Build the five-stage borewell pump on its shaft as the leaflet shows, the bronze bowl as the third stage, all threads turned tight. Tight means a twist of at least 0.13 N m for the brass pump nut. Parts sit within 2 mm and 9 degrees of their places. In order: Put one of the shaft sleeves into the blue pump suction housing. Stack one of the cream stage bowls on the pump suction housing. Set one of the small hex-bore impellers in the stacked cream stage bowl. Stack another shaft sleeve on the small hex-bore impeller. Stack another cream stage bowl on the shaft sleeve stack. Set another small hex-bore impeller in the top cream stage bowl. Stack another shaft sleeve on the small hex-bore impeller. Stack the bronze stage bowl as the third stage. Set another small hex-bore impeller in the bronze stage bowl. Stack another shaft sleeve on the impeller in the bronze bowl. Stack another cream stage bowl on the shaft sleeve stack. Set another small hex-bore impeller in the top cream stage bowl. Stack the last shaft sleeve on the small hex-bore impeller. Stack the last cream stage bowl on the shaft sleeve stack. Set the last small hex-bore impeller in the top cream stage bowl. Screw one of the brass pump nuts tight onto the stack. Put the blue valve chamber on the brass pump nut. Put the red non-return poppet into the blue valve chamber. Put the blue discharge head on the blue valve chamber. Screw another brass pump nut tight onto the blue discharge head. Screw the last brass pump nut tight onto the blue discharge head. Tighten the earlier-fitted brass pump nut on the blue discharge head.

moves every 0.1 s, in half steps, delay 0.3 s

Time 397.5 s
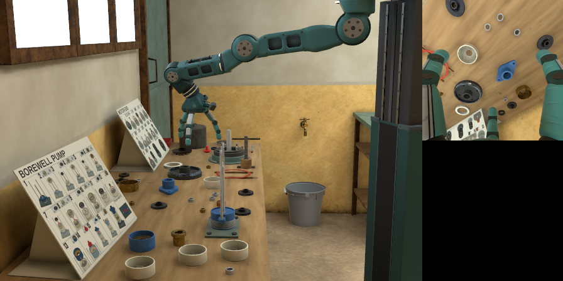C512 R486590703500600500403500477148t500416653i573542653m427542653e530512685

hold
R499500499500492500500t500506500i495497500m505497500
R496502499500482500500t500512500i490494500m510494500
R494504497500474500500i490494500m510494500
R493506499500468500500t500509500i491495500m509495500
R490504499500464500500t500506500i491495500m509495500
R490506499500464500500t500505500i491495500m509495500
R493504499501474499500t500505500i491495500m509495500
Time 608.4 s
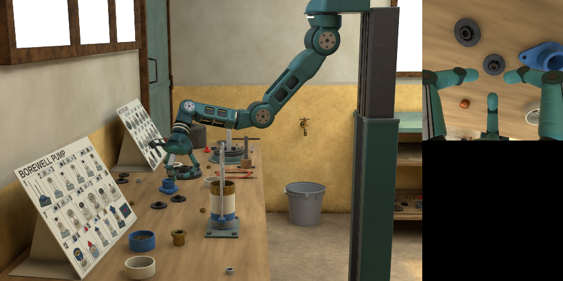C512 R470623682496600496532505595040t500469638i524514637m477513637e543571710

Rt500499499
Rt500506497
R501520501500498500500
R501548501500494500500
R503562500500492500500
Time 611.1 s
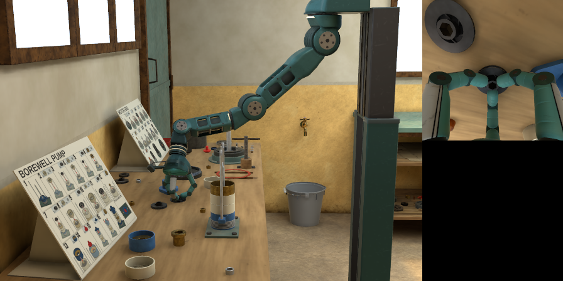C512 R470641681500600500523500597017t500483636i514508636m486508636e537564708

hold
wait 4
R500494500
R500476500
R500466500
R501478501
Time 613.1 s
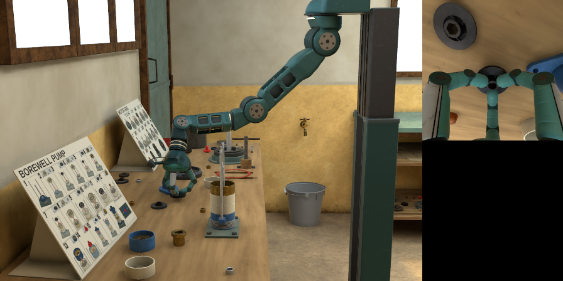C512 R470637681500600500524500597017t500483635i514508636m486508636e538567709

hold
hold
R508474480500494500500
R517448460500488500500
R524432448500486500500
R529424442500484500500
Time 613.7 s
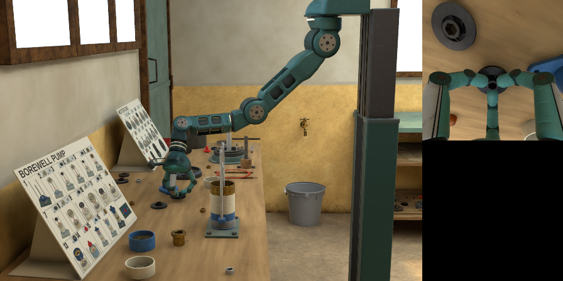C512 R470638681500600500523500597017t500483635i514508636m486508636e538568709

R528420440500484500500
R528420440501484499500
R528420440500484497500
R528420440499484499500
R531420440500484500500
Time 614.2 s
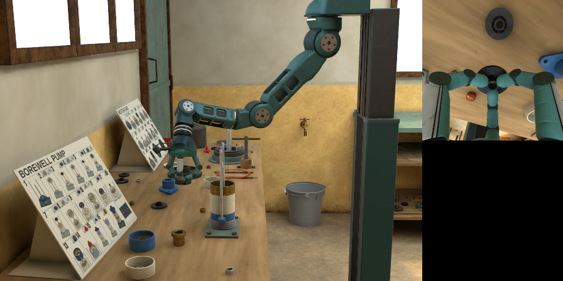C512 R476619668499600500510500599017t500483635i514508636m486508636e542570702

R531420440501484499500
R531422440500484497500
R531422440499484499500
R531420440500484500500
R534420440500484500500
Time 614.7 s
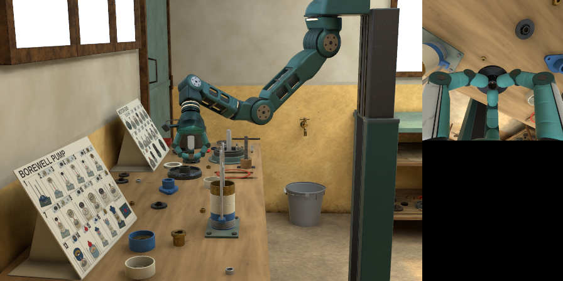C512 R484597651499600500495499600017t500483635i514508636m486508636e540565693

R536426438499482499500
R538432433500482497500
R542446426501480499500
R548466420500478500500
R549498422500480500500
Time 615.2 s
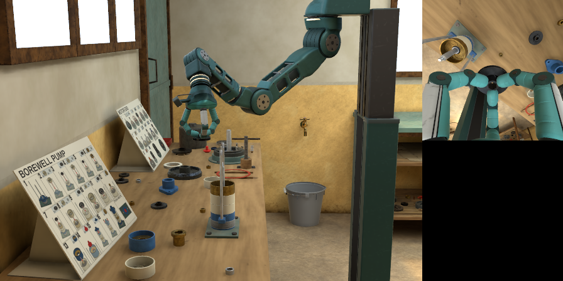C512 R494576634500600500479500598017t500483635i514508636m486508636e537554680

R546528430500482500500
R528562457497488500500
R508584486
R499580501
R500562503500500500500
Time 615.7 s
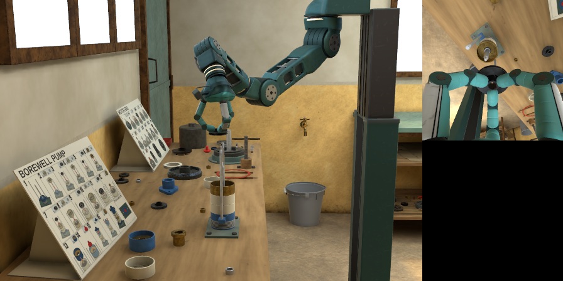C512 R506571614500600501461499592017t500483635i514508636m486508636e542547667

R500534503
R500510500
hold
hold
hold
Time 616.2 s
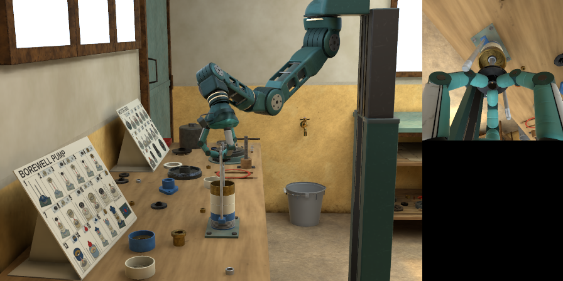C512 R507588612500600500459500591017t500483635i514508636m486508636e546554669

hold
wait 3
R501500501
R503502500
R503504500
R503508500
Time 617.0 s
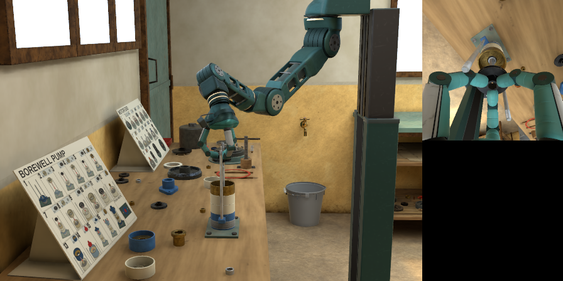C512 R507588612500600500459500591017t500483635i514508636m486508636e546554670

R500510500
R500510500
R500508500
R500510500
R500510500
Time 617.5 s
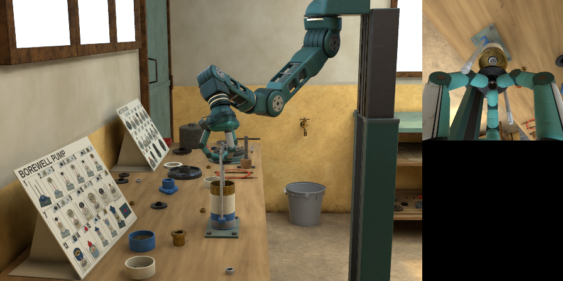C512 R508590612500600500459500591017t500483635i514508636m486508636e546555670

R500510500
R500510500
R501510501
R501508501
hold
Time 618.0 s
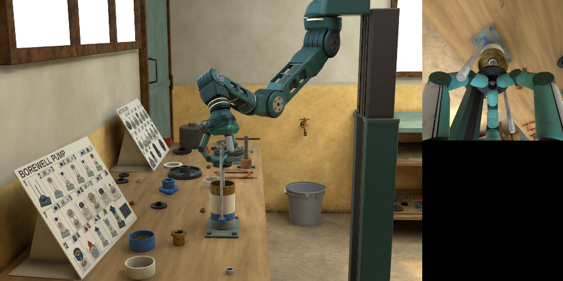C512 R508593612500600500459500591017t500483635i514508636m486508636e547556670

R500500500
hold
hold
R500518500
R500538500
R501548501
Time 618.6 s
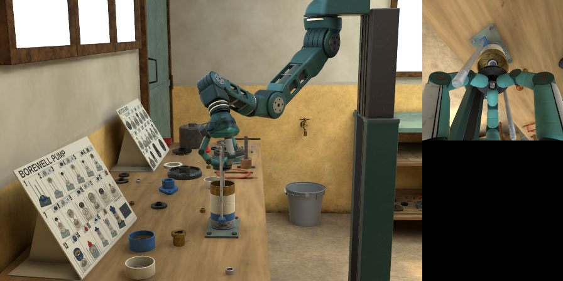C512 R508594612500600500459500591016t500483635i514508636m486508636e547557670

R500548500
R500540500
R500528500
R501514501
hold
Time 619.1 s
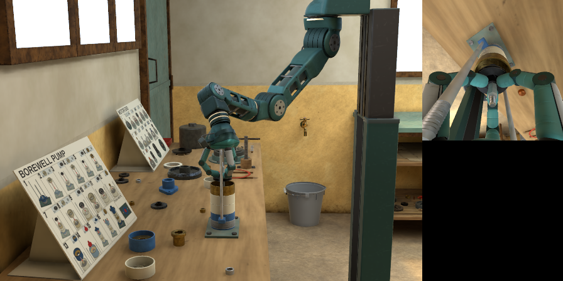C512 R508604612500600500459500591017t500483635i514508636m486508636e548559672

hold
R500498500t500502499i496498498m504498498
Rt500501500i499500500m501500500
R500496500t500499500i501500500m499500500
R500490500t500498500i501501500m499501500
R500468500t500497499i502501499m498501499
R500442500t500497499i502501499m498501499
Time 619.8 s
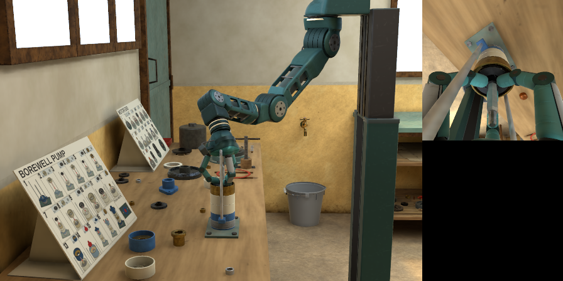C512 R508608612500600500459500591017t500483636i515508636m486508636e549560672

R500422500
R501412501t500499500i502501500m498501500
R500408500t500499501i502501501m498501501
R500410500
R500422500
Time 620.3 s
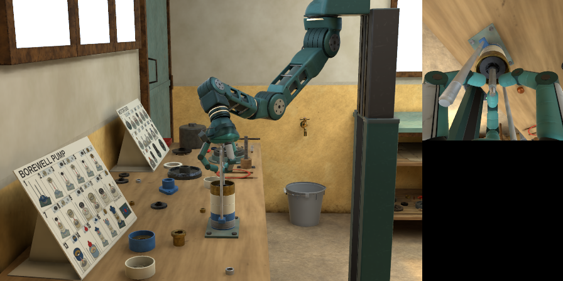C512 R508596612500600500459500591024t500479635i517510635m483510635e547558671

R500440500
R500466500
hold
hold
hold
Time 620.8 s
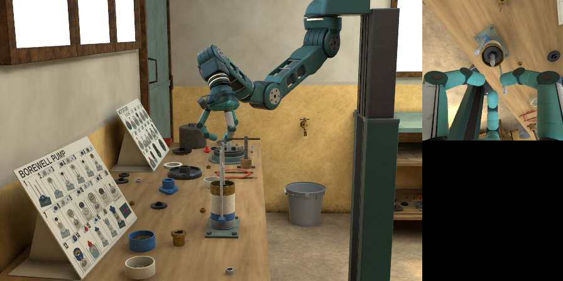C512 R508574612500600500459500591027t500478636i519511636m482511636e543549667

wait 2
Rt500498503i502501503m497502503
Rt500485512i514508512m486508512
Rt500465518i533519518m467519518
Rt500446514i547527514m453527514
Rt500454505i542524505m458524505
Rt500470498i526515498m474515498
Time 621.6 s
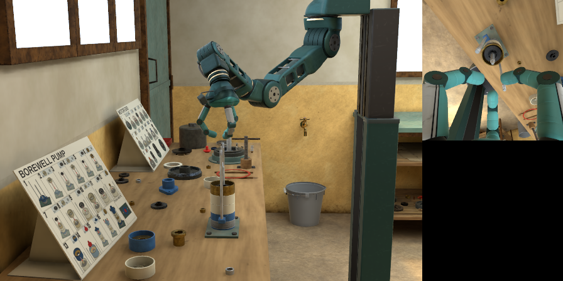C512 R508573612500600500459500591034t500474640i522513640m478513640e543548667

hold
hold
hold
hold
R480494526497510500500t500511500i496497500m504497500
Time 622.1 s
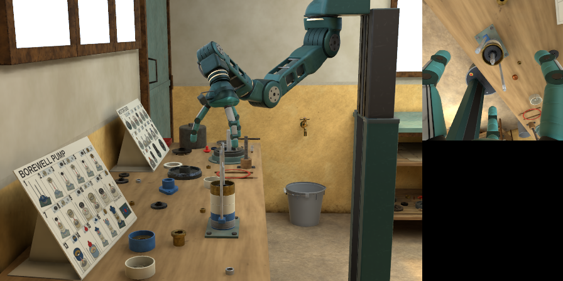C512 R508573612500600500459500591148t500417653i572541653m428541653e543548667

R461490551492520500500t500514500i491495500m509495500
R447488568489528500500i490494500m510494500
R441486577489532500500t500507500i491495500m509495500
R441486580490534501500t500505500i491495499m509495499
R443490578490534501500t500504500i491495500m509495500
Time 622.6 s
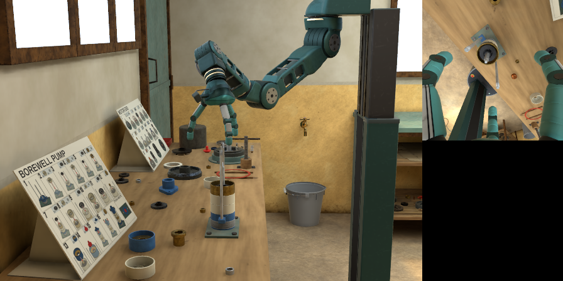C512 R504572617500600497466502594139t500424653i568539653m432539653e541550671

R444494577490534501500t500505500i490494500m510494500
R445498578490534501500t500506500i489494500m511494500
R444502582492534503500t500507500i490494500m510494500
R445508584490534504500t500508500i490494500m510494500
R447514582490534504500t500508500i490494500m510494500
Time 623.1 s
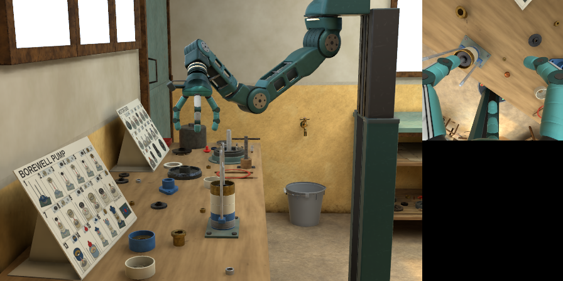C512 R488569638497599487497513599111t500434653i554531653m446531653e535555686

R447518582490534504500t500508500i490494500m510494500
R448518584490534504500t500508500i490494500m510494500
R450520585492534506500t500509500i489494500m511494500
R450520585492532506500t500512500i489494500m511494500
R451520587490532507500t500512500i489494500m511494500
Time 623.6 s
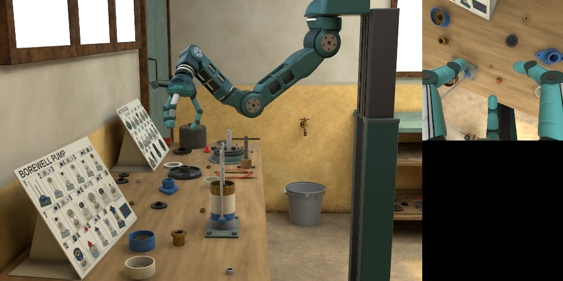C512 R472571661488597480528523593080t500445653i539523653m461523653e534561701

R450520588490534507500t500512500i495497500m505497500
R452520588492534506500t500512500i496497500m504497500
R454520589493532507500t500512500
R454518589492532509500t500502499i494496498m506496498
R455518588492532509500t500501500i499499500m501499500
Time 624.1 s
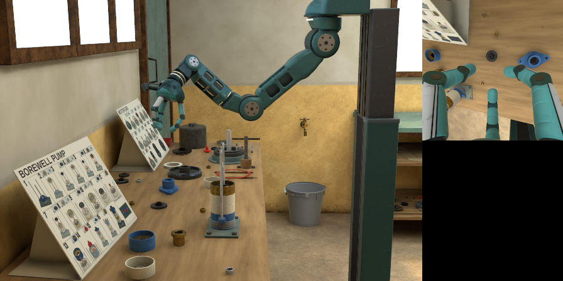C512 R458577684476594476555533577048t500462653i525514653m475514653e535566715

R457520589493532510500t500502500i499499500m501499500
R458522591494532509500t500508498i495497498m505497498
R458520591493532507500t500501500i501501500m499501500
R460518592493530510500t500501500
R461520594493530510500
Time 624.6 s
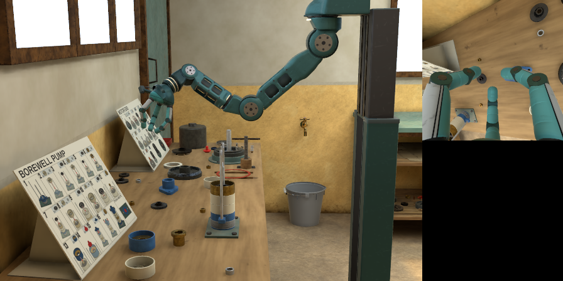C512 R445582709463590478572543554037t500470652i522512652m479512652e537567725

R462520592493530510500
R464518588496528510500
R469514577497524509500
R476512561496520507500
R487506533499512504500
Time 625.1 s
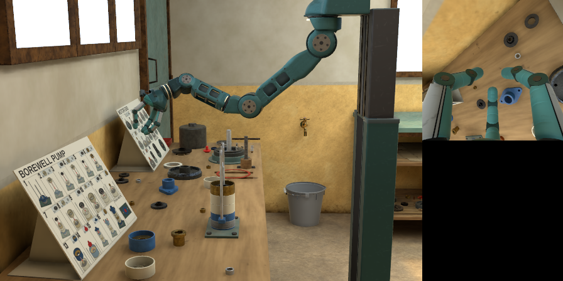C512 R433587735451586484581552528035t500474652i522513652m478513652e537566734

hold
R499500499
hold
hold
hold
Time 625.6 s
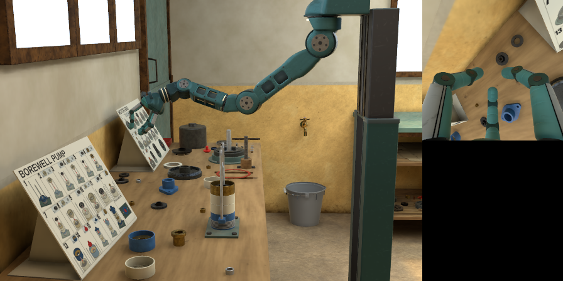C512 R428590748445583489581556515036t500474652i522513652m478513652e536563738

R501500499
R501502499
R501514499e500514500
R500528500e500530500
R500542500e500542500
R499548501e500544500
R500552500e501544501
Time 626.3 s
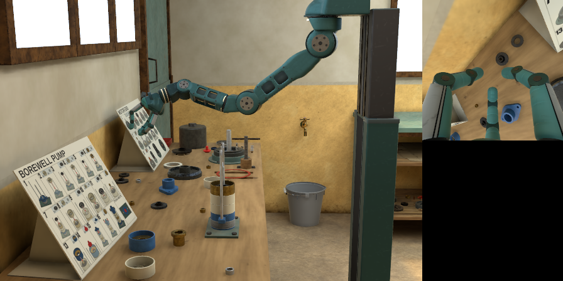C512 R428591748445583490581556515036t500474652i522513652m478513652e536564738

R500544500e500542500
R500542500e500542500
R500542500e500542500
R500540500e500542500
R500540500e500542500
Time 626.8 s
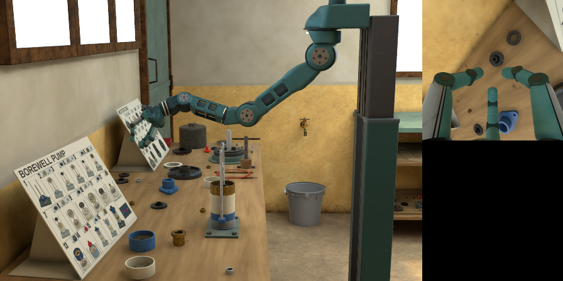C512 R428604748445583490581556515036t500474652i522513652m478513652e537576738

R500540500e500542500
R500540500e500542500
R500532500e500540500
R500518500e499530501
R500506500
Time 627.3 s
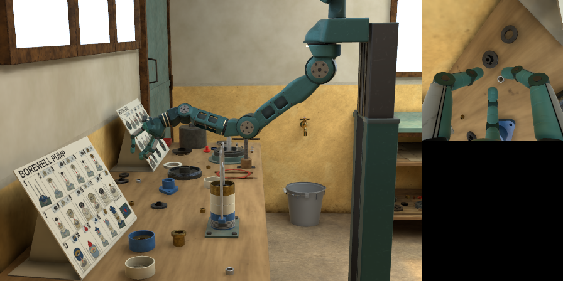C512 R428616748445583490581556515036t500474652i522513652m478513652e536588738

hold
hold
hold
R501518479500500503500
R500536460499500504500
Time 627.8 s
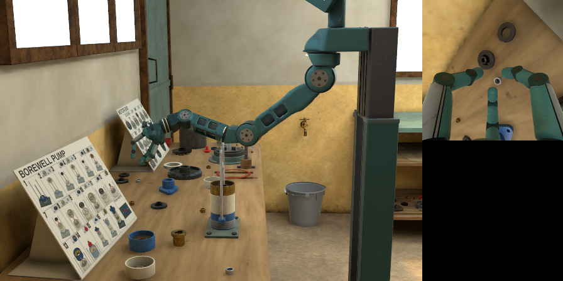C512 R428620748445583490581556515036t500474652i522513652m478513652e536594738

R497546458499500504500
R496550468500500506500
R494546483
R496536496
R494526500
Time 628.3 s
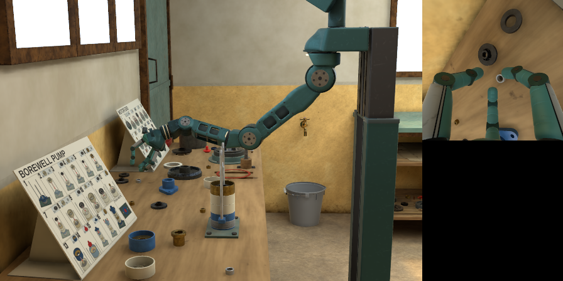C512 R428626742443581489580558515036t500474652i522513652m478513652e538597734

R496522499
R499512499
hold
hold
R501502499t500505500i496498500m504498500
